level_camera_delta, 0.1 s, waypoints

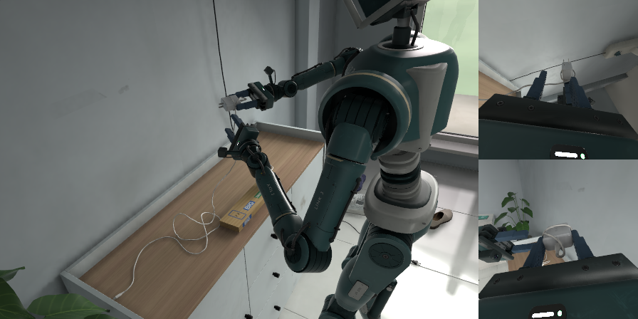R -45 417 1112, -89 1 -45, -43 -29 86, 50. L -61 457 1019, -37 -24 90, 44 -89 -5, 44. Base. Camera 809, -4 50 86, 100 8 0

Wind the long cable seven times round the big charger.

R500500501500500500490 L481486515525507464500 B500500500
